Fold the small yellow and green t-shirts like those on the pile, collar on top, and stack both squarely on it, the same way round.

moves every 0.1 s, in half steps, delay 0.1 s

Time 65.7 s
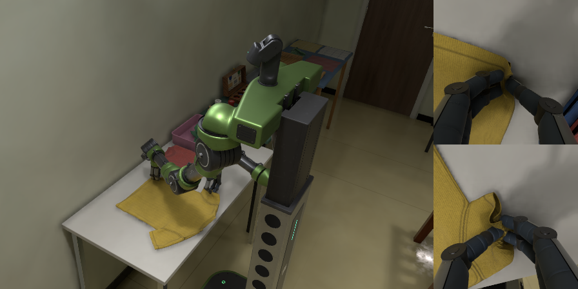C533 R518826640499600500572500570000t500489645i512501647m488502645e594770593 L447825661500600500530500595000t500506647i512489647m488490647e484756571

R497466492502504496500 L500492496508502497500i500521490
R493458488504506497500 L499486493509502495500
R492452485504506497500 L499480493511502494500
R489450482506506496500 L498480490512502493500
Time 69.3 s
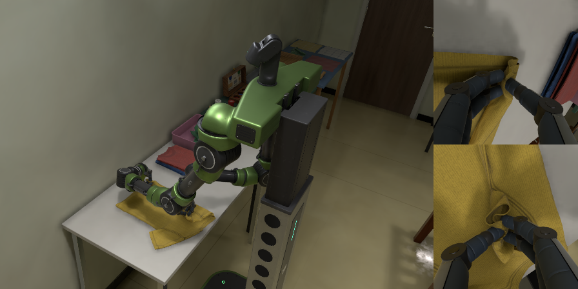C533 R488822595514597522581477554000t500490645i512501647m488502645e577776618 L438822648529582549530443577000t500507647i512490647m488490647e479764551

hold
hold
R504500502
R508500506
R515500511
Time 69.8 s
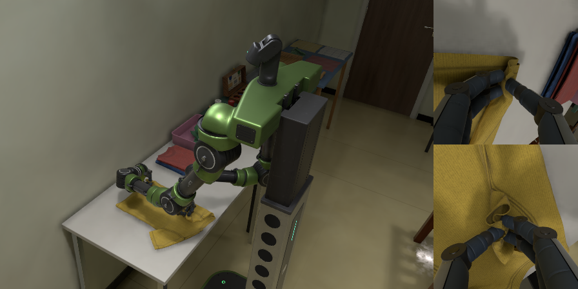C533 R488823595513597522581477554000t500490645i512501647m488502645e577776618 L438822648529582550530443576000t500507647i512490647m488490647e479764551

R519500516
R522500519502500501500
R519498520
R517500517
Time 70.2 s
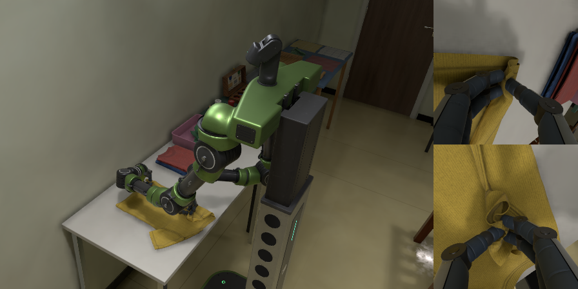C533 R491823597513597522581477554000t500490645i512501647m488502645e580776619 L438822648529582550530443576000t500507647i512490647m488490647e479764551

R514500513
hold
hold
hold
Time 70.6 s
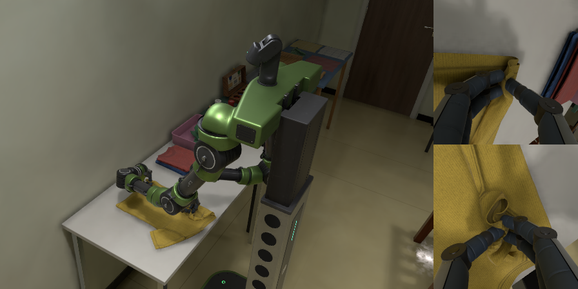C533 R493823600513597522581477554000t500490645i512501647m488502645e583775619 L438822648529582550530443576000t500507647i512490647m488490647e479764551

hold
R503500499
hold
Rt500518491i500486492m500489494 Lt500478487i500517492m500516492
R501498498t500506497i500500497m500501498 L501496498t500493494i500506496m500505496
R500498496t500494500i500513499m500513500 Lt500508498i500496499m500495499
R499498493t500491501i500516500m500515501 L500494496t500511499i500493500m500493500
R499498493t500489502i500516501m500515502 L500494496t500512500i500492501m500492501
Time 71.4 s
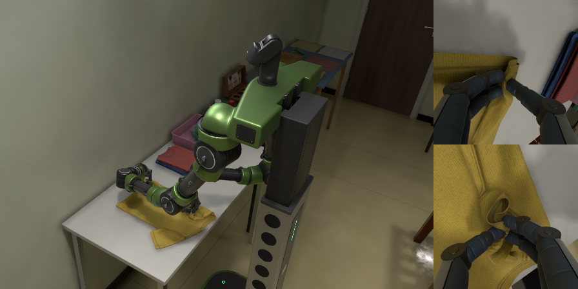C533 R493823600513597522581477554000t500490644i512506646m488506645e583775619 L438822648529582550530443576002t500508645i512490646m488490646e479764551

R499496493t500494501i500508500m500507501 L498494495t500507501i500495501m500495501
R499496493t500498500i500502500m500502500 L498494495t500502500i500499500m500498500
R498498495m500499500
Rt500501500 Lt500499500
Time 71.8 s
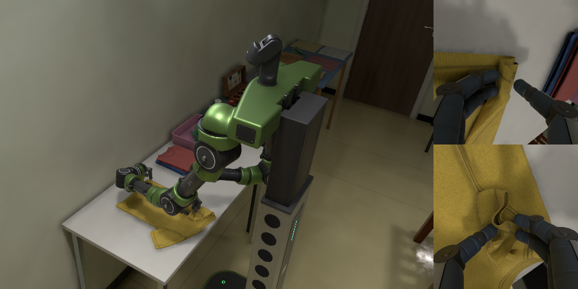C533 R493822599513597522581476554021t500480645i512519646m488519646e582775619 L438821647529582550530443576019t500519645i512483647m488483647e479764551

Rt500505499i500497499m500497499
R501498498t500507498i500495499m500495499 Lm500501500
Ri500496499m500496499
Rt500502500i500498500m500498500
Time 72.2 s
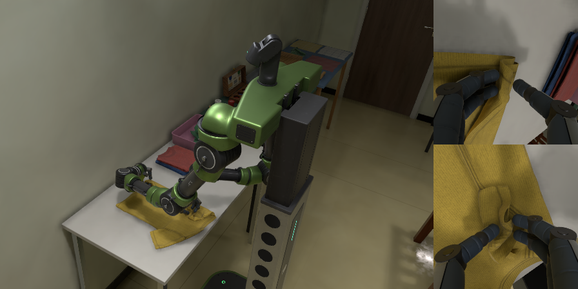C533 R493822599513597522581476554014t500484644i512516646m488516646e582775619 L437821647529582550530443576018t500518645i512483647m488483646e479764551

hold
Rt500498501i500501501
Rt500499501
hold
Rt500499501m500501501
L503498499496500503500
R501500498497500501500 L502496501493500506500
R503498499495498502500 L503496504487502509500
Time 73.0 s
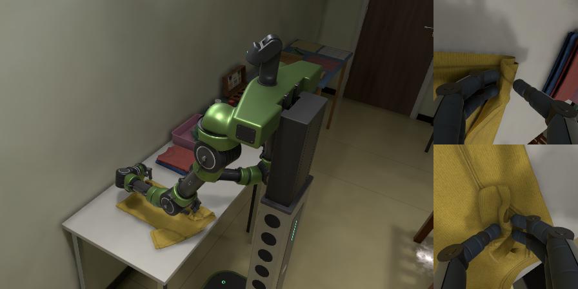C533 R493822599513597522581477554013t500485645i512515646m488515646e582775619 L437821647529582549531443576018t500518645i512483647m488483646e479764551

R502498501491498505500m500499500 L503494504483502512500
R502498501489498506500 L502494505478502514500
R500498500488498507500 L502494505475502517500
R501498498485496508500 L502494505471502520500
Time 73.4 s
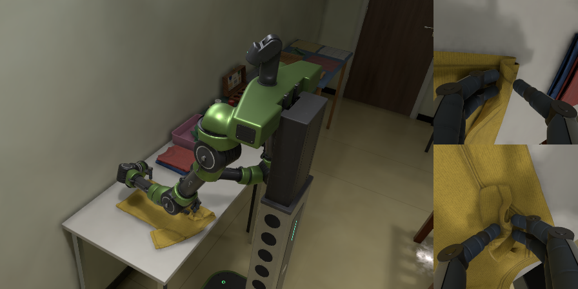C533 R492822599511598518581480556013t500484645i512515646m488515647e584775619 L438821647524588541535452581018t500518645i512483647m488483646e480764552

R500498496485496508500 L502494505468502521500
R500498496485496508500 L502496505468502521500
R498498495488496507500 L500496504469502519500
R497500492488494507500t500496500i500503500m500504500 L498498499469502519500
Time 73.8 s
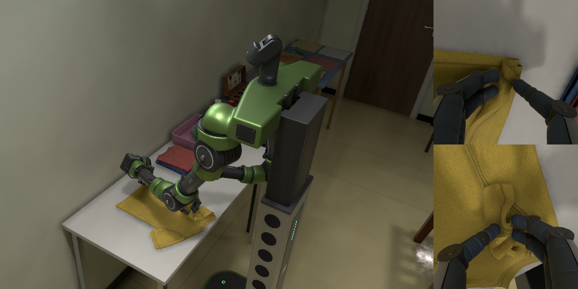C533 R492822598506599510580489559013t500484645i512515646m488514647e587775619 L437821648514596525540471587018t500518645i512483647m488483646e481763556

R493500486488494507500 L496500494470502517500
R491500481489494506500t500497500i500502500m500503500 L493500488475500517500
R489502477491494505500 L489502482479500512500
R486502474 L487504476484500510500
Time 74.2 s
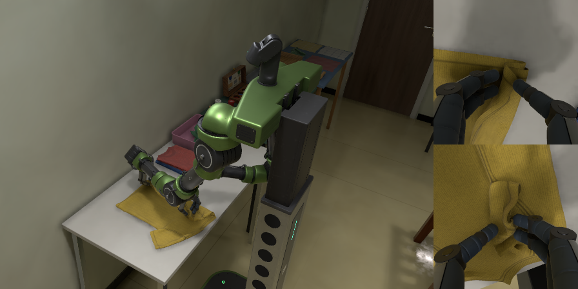C533 R491822596502600503578496562019t500481646i512518646m488518647e589774619 L436821647505600508543491590018t500518645i512483647m488483646e481761560

R486502474496496503500 L484504473489500506500
R484500473 L485504471494500504500
R485502471 L485504471
R485502471 L485504471
